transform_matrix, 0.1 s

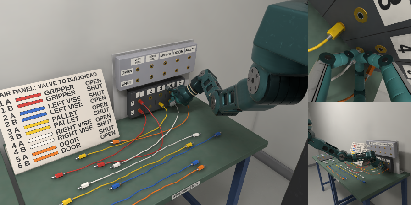R 711 -178 61, 77 -1 -63, 30 -87 39, 0, tips 0 -11 151, 0 0 146, -11 6 151. Base. Camera -265 531 739, 74 -45 -50, -50 -86 5
matrix: 0.555 0.304 0.774 0.711 0.494 -0.870 -0.012 -0.178 0.670 0.389 -0.633 0.061; gripper: 0.000; thumb: 0.000 -0.011 0.151; index: 0.000 0.000 0.146; middle: -0.011 0.006 0.151
base: 0.000 0.000 0.000

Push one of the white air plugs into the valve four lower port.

matrix: 0.550 0.304 0.778 0.720 0.496 -0.868 -0.011 -0.176 0.672 0.392 -0.629 0.060; gripper: 0.019; thumb: 0.000 0.013 0.137; index: -0.019 -0.011 0.129; middle: 0.016 -0.010 0.129
